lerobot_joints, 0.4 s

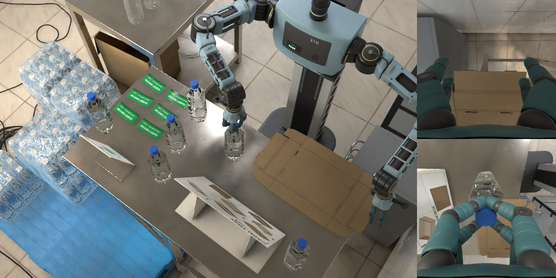R joints 101 26 -97 88 100 -88 -117, 496 -73 261, -1 0 -100, -100 2 1, 0, tips 19 -5 129, 19 5 130, -19 10 129, -19 -12 129. L joints 73 84 -97 90 -108 68 10, 403 564 85, 0 26 -97, 100 -3 -1, 110, tips 19 63 131, 19 -63 131, -19 -63 131, -19 63 131. Torso joints 817. Base. Camera 1236 439 1840, -35 -31 -88, -59 81 -5
{"right_j1.pos": 100.9, "right_j2.pos": 25.8, "right_j3.pos": -97.4, "right_j4.pos": 88.4, "right_j5.pos": 100.1, "right_j6.pos": -87.6, "right_j7.pos": -117.3, "right_grip.pos": 0, "right_thumb_x.pos": 19.5, "right_thumb_y.pos": -5.0, "right_thumb_z.pos": 129.4, "right_index_x.pos": 18.6, "right_index_y.pos": 5.0, "right_index_z.pos": 129.9, "right_middle_x.pos": -18.6, "right_middle_y.pos": 9.8, "right_middle_z.pos": 129.0, "right_ring_x.pos": -18.6, "right_ring_y.pos": -11.7, "right_ring_z.pos": 128.9, "left_j1.pos": 72.7, "left_j2.pos": 84.2, "left_j3.pos": -97.1, "left_j4.pos": 89.7, "left_j5.pos": -107.9, "left_j6.pos": 68.3, "left_j7.pos": 10.5, "left_grip.pos": 98, "left_thumb_x.pos": 18.6, "left_thumb_y.pos": 63.0, "left_thumb_z.pos": 131.2, "left_index_x.pos": 18.6, "left_index_y.pos": -62.8, "left_index_z.pos": 131.4, "left_middle_x.pos": -18.6, "left_middle_y.pos": -62.9, "left_middle_z.pos": 131.0, "left_ring_x.pos": -18.6, "left_ring_y.pos": 63.3, "left_ring_z.pos": 131.1, "t1.pos": 816.7, "forward.pos": 0.0, "left.pos": 0.0, "turn_left.pos": 0.0}

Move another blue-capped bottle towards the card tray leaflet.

{"right_j1.pos": 102.2, "right_j2.pos": 25.8, "right_j3.pos": -96.2, "right_j4.pos": 88.3, "right_j5.pos": 101.2, "right_j6.pos": -89.4, "right_j7.pos": -117.2, "right_grip.pos": 0, "right_thumb_x.pos": 18.7, "right_thumb_y.pos": 14.6, "right_thumb_z.pos": 117.2, "right_index_x.pos": 18.6, "right_index_y.pos": -26.0, "right_index_z.pos": 107.0, "right_middle_x.pos": -18.6, "right_middle_y.pos": -20.2, "right_middle_z.pos": 110.0, "right_ring_x.pos": -18.6, "right_ring_y.pos": 17.3, "right_ring_z.pos": 110.9, "left_j1.pos": 72.7, "left_j2.pos": 84.4, "left_j3.pos": -97.1, "left_j4.pos": 89.9, "left_j5.pos": -107.9, "left_j6.pos": 68.2, "left_j7.pos": 10.5, "left_grip.pos": 98, "left_thumb_x.pos": 18.6, "left_thumb_y.pos": 63.4, "left_thumb_z.pos": 131.2, "left_index_x.pos": 18.6, "left_index_y.pos": -63.5, "left_index_z.pos": 131.0, "left_middle_x.pos": -18.6, "left_middle_y.pos": -62.7, "left_middle_z.pos": 131.1, "left_ring_x.pos": -18.6, "left_ring_y.pos": 62.6, "left_ring_z.pos": 131.2, "t1.pos": 816.9, "forward.pos": 0.0, "left.pos": 0.0, "turn_left.pos": 0.0}
